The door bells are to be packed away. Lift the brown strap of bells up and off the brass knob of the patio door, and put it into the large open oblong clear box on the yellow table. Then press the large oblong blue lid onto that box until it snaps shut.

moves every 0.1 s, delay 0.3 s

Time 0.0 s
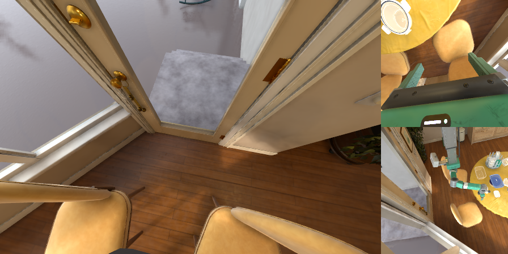C569 R361577140500600500402500520110e411516211

hold
R500499502
R501498505e500503505
R503496510501500500500e500507510
R504494516502500499500e500510514
R506491523503500499500e504505517
R507488529503500499497
R509486536504500499500
R510483542505500499500
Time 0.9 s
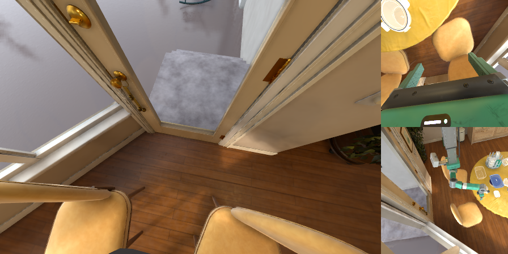C569 R362575145500600501402500520110e412519216

R512482548506500499500
R513481552506500499500e519497531
R514482555506500498500e519502532
R514485556506500498497e521503532
R514487557507500498500e522505532
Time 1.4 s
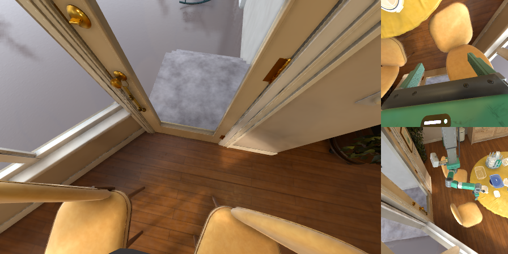C569 R368567165501600509402499520107e421514230

R514490557507500498500e522507531
R514492557507500498500e523509530
R514495558507500498500e525509529
R514497559507500498500e527509528
R514499560506500498497e531503526
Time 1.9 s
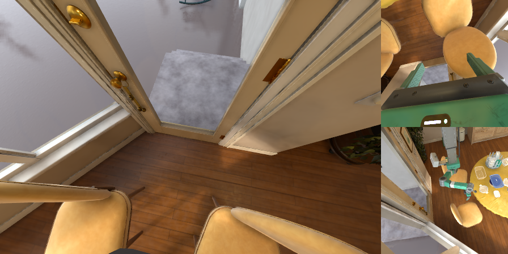C569 R375561193503598519402500520104e432518246

R514500559506500499497e535495522
R515500559507500499500e536494520
R515500559507499498500e534497518
R515500559507500498500
R514499559506500499500
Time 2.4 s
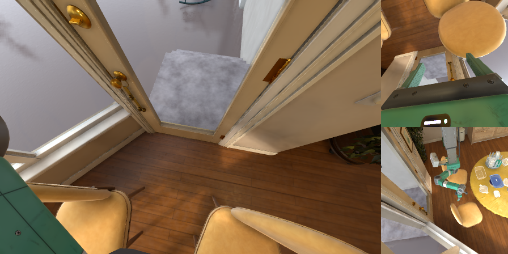C569 R382559222505596529402499520101e448518258

R514499558506500499500
R514499558506500499500e530500511
R514499558507500499497e528498508
R514499558507500499500e528499507
R514500558507500499500e526501507
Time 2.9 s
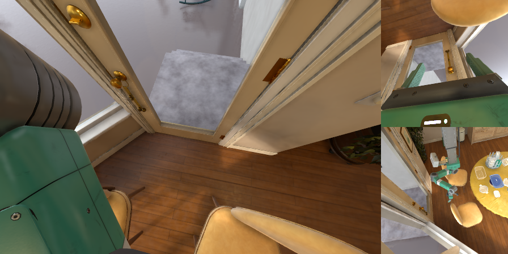C569 R389559251507592539402500519101e463519265

R514502557506500499500e524502506
R514505556506499499500e521504506
R512511552507499499500e518507505
R511516549507500499500e515508505
R510523545507500499500
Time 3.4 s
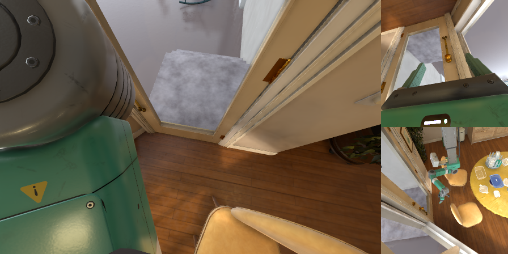C569 R396560280509587548402500519098e476520269

R508528541506500499497
R507536538506500499500
R506541534506500499500e506518506
R505546531507499499500
R505549529507499499500
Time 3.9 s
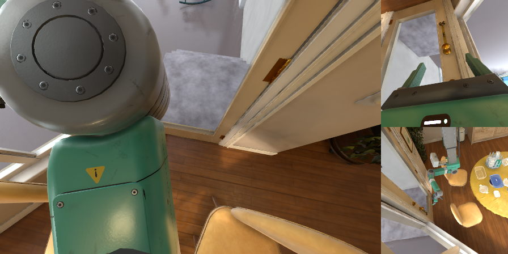C569 R402570303511581557402500519095e482527272

R505551529506499500500e501526506
R504551528506500500500e499526505
R504550527506500500500e498526504
R503548525506499499500e497526503
R503543523505499499500e496524502
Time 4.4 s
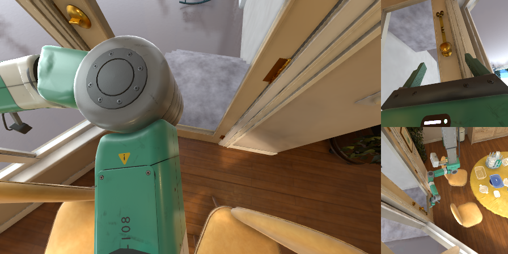C569 R405593319512575566402500518095e483538275

R502537519505500500500e496521501
R501530515504500500500
R501525512503500500500
R501518510
R500512506501499500500
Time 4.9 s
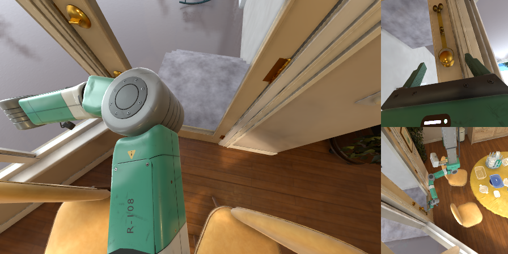C569 R407613331514568572402500518095e481549276

R500506503
R500503501
hold
hold
hold
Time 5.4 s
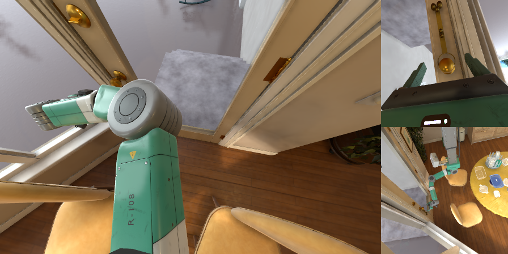C569 R408620335513566574402500518095e480553276

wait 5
R501502505502500500500
R502504511504500499500
R505506521508500499500
R507508529511501498500e491509499
R508510534512501498500e491510498
R507510535513500498500e488513498
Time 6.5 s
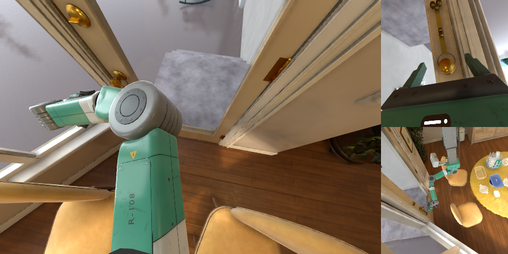C569 R408621338514563576402500518095e479555276

R507508532511500498500e492513497
R506507528508500499500e491512498
R505504523
R503503518502499500500
R502500512
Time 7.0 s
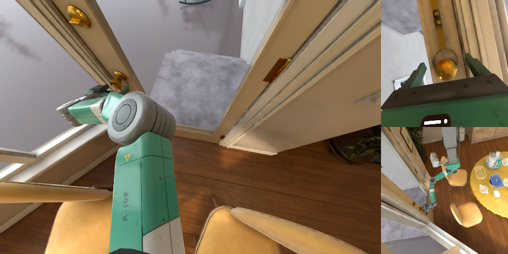C569 R412627354517547586402500519095e474561275

R501501507
hold
hold
R500500500
R500500500500500500465
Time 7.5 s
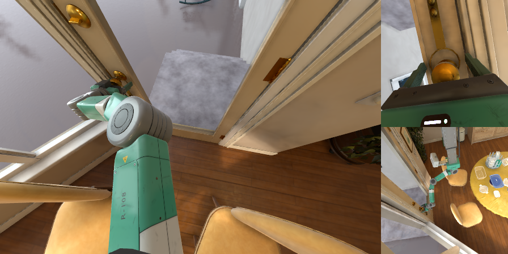C569 R413627361516545588402500518095e474563274

hold
hold
hold
hold
hold
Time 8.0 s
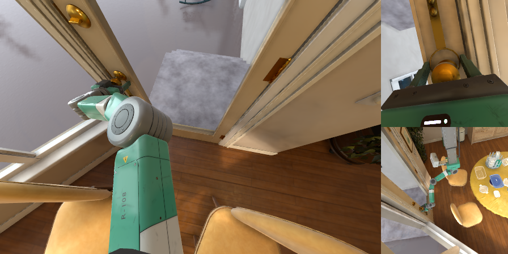C569 R413627361516545588402500518072e474563274

R500498500
R500495500
R500491500
R499489499
R499489495
R498491489e503490501
R497495482e502491501
R496497477e503493501
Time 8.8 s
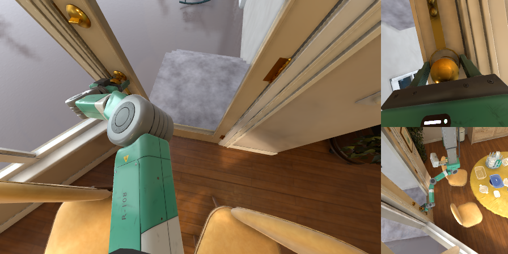C569 R413624360516545588402500518072e475560275

R497498472e506495501
R499497469499499499500e509491501
R505493470497496498500e516485503
R514488473494493496500
R526483478492490495500
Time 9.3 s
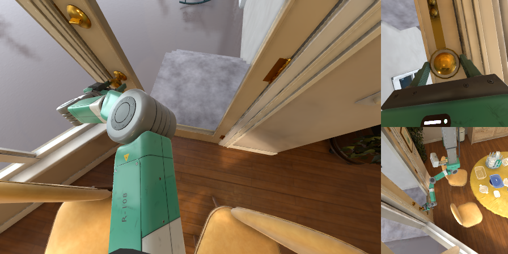C569 R412622350516545588402500518072e477557275

R534476482490488493500e551462498
R538474484489486493500e554457493
R539473485488485492500e554454487
R540473485488484492500e553457482
R541473486488485492500e556466478
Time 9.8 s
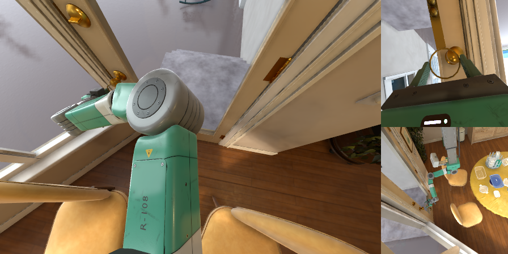C569 R422614337506554584400509502072e498541275

R541473487487485493500e559484476
R542473489487484493500e560492473
R542472491488484493500e555497472
R542472492489484493500e548500472
R542472492488484492500e542500472
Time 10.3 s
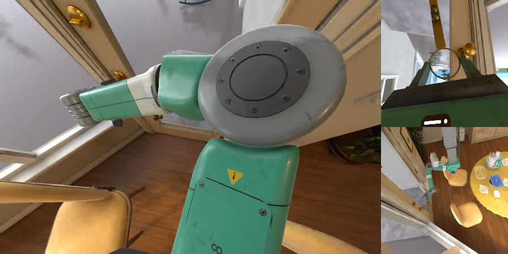C569 R442600330494571571406519473072e526528264

R544472492488484492500
R543471493488484493500
R544471493488485493500e524497477
R544471492488485492500e521505482
R544471492488484492500e517503484
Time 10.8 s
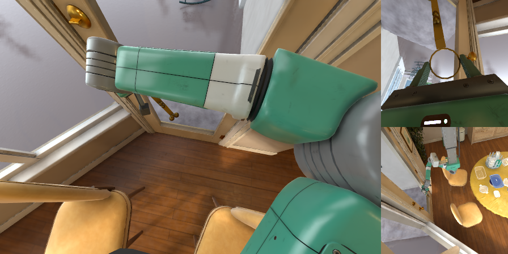C569 R463587325487584552420522445072e546525250

R544472492488484492500e511496486
R544472492488485492500e507492488
R544471492488485492500e504490490
R545470492488484493500e501489493
R546470492488484492500e499488494
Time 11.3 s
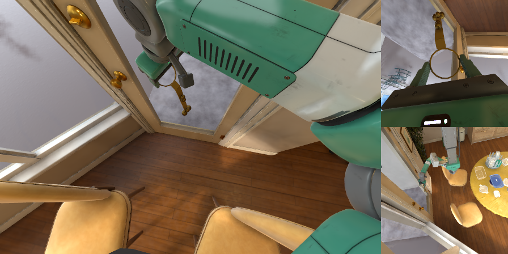C569 R485573321488594531440518422072e553525242

R545471492489485492500e496487497
R540473493490486493500e495488499
R535476494491488494500e495494503
R526482496493491495500
R517489497495494497500
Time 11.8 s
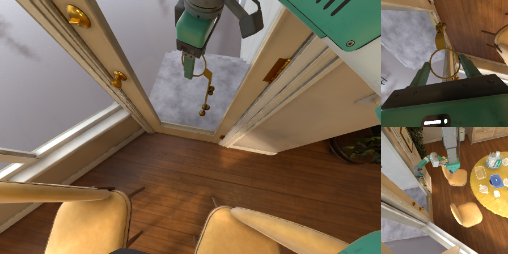C569 R506559317495599509464507407072e553519239

R509494499
R504498500499499499500
hold
hold
hold
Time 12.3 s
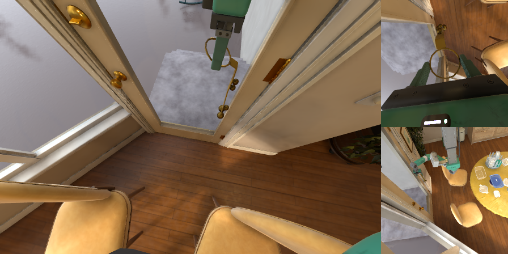C569 R516552315499600500476500403072e552519240

hold
hold
hold
Re501505502
Re502511504
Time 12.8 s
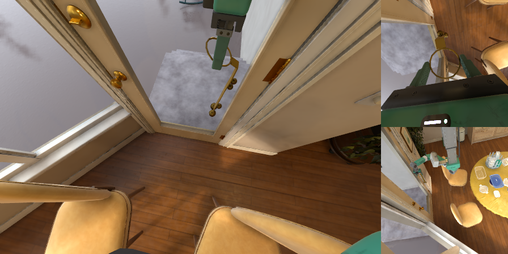C569 R516552315500600500476500403072e552519240

hold
hold
hold
hold
B497500500
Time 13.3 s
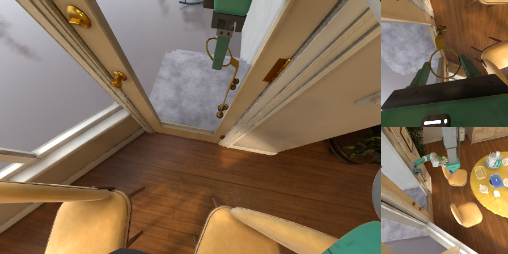C569 R516552315500600500476500403072e552521241

B493500500
B488500500
B484500500
B480500500
B475499500
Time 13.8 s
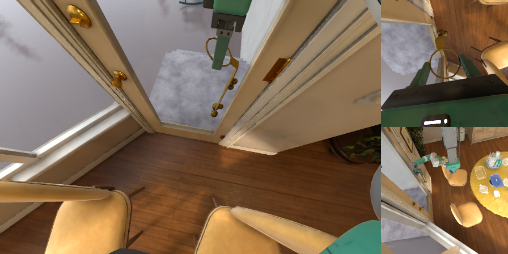C569 R516552315500600500476500403072e552521241

B471499500
B467500500
B463500501
B459500501
B455500500
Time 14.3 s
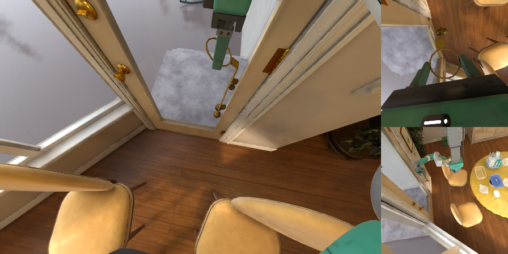C569 R516552315500600500476500403072e551521239

B452499500
B449499500
B445500501
B442500501
B440499500
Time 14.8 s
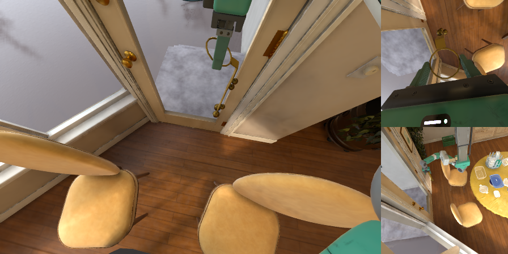C569 R516552315500600500476500403072e551521239

B437499500
B434500500
B433500501
B431499501
B429499501
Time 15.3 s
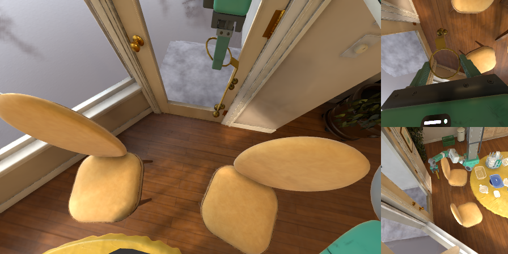C569 R516552315500600500476500403072e551521238

B428500500
B427500500
B425499500
B424499501
B425500501
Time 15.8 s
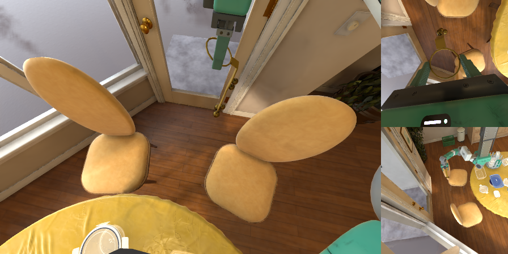C569 R516552315500600500476500403072e551521237

B425500501
B424500500
B424500500
B424499500
B426499501
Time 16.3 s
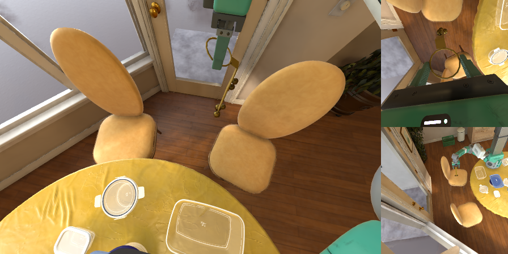C569 R516552315500600500476500403072e551521237

B429500501
B428500501
B431500500
B432500500
B435500500
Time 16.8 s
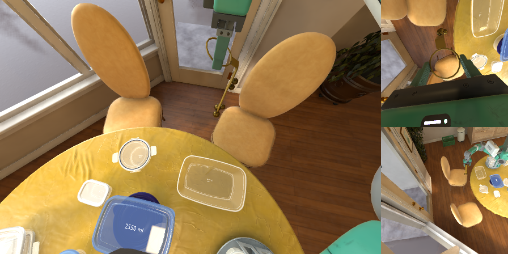C569 R516552315500600500476500403072e551521238

B438500501
B440500501
B443500500
B445500500
B448500501
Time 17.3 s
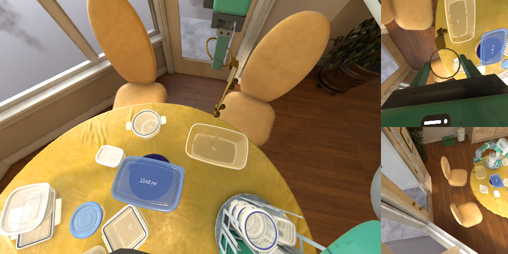C569 R516552315500600500476500403072e551521239

B452500501
B455500500
B459500500
B464500500
B467500500
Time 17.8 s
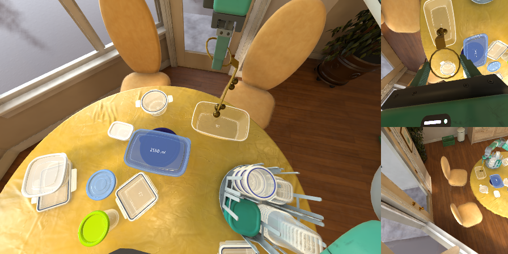C569 R516552315500600500476500403072e552521239

B471500500
B475500500
B480500500
B484500500
B488500500
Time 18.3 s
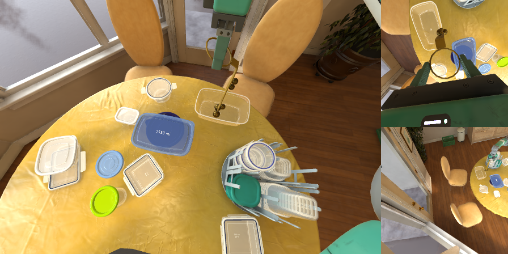C569 R516552315500600500476500403072e552521240

B493500500
hold
hold
hold
hold
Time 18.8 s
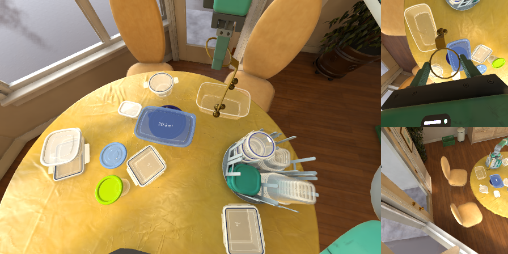C569 R516552315500600500476500403072e552521242

R499501505
R498501511
R495502522
R493504530
R491506540
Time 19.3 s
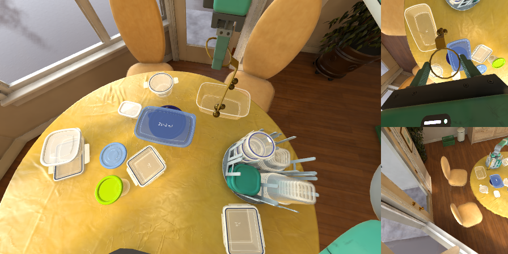C569 R516553316500600499476499403072e551522243

R489506545501501499500e462502532
R489507547e456502532
R490510545e454504530
R492517536
R494525528
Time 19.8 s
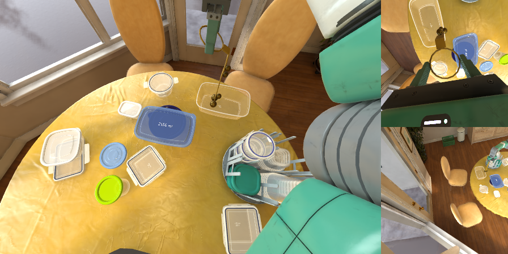C569 R512555334500600499475499403072e535523258

R497534517
R501540508
R505541501
R510537498e519517495
R517529496e520512492
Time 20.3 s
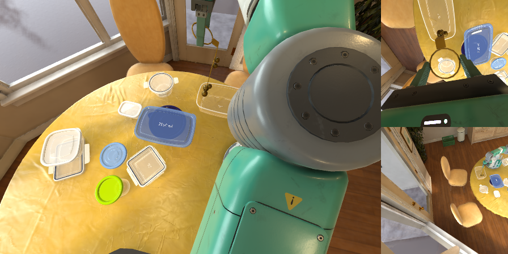C569 R509567348500600500475500403072e525531266

R524523494e522511489
R530520492e523510488
R534519491e523509487
R536521491e522510487
R535523491e521511487
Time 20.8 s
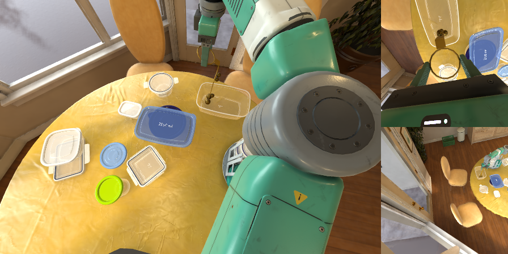C569 R516582346500600500475500403072e535538262

R532528491
R530529492
R527533493
R525535494
R523537494
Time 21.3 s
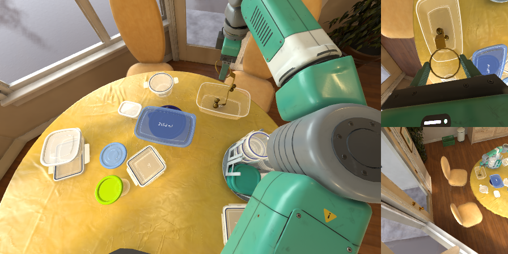C569 R533594342500600500475500403072e545544256

R521537494e509517493
R517536495499500497500e504513497
R511533497499500494500
R504531500498500491500
R498528501497500488500
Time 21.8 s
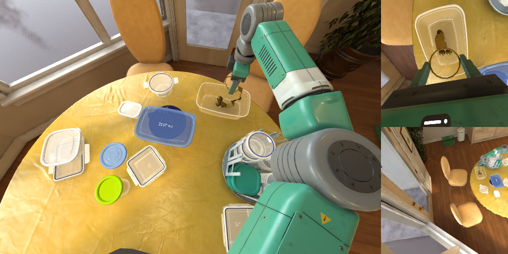C569 R545613339501600500475500403072e550553252

R493525502497500486500
R490522503496500486500
R488520503496500487500
R486518503497500487500
R486517503497500488500
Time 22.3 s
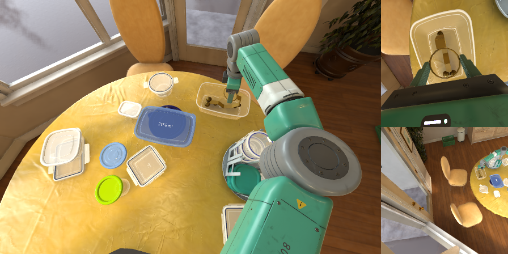C569 R545627339519598495475500403072e544558257

R486516503497500489500
R487514504497500490500
R488512503498500491500
R492509502499500493500
R495506501499500495516
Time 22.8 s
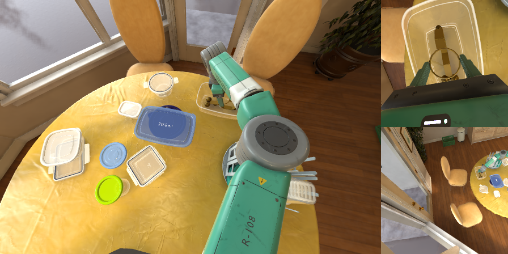C569 R539636340538592490475500403072e532562265

hold
hold
hold
hold
hold
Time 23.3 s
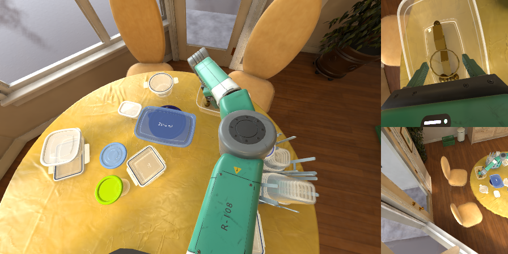C569 R536639341547588488474500403088e527564267

R498497501501499501500e503494499
R497492501502499501500e505491500
R495484502503499502500e510487496
R492477503505499503494e513485496
R489469504507498504500e517478493
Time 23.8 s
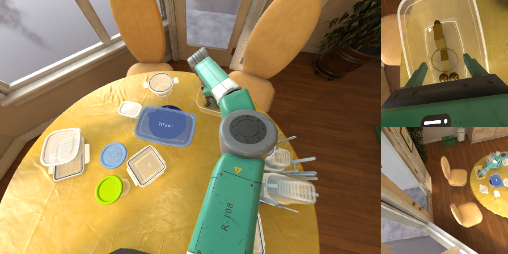C569 R535638341546588489475501403088e528563267

R486464502508497505486
R482464496509497505500
R478468489509497506491
R474473481510497506500
R471477473510497507490
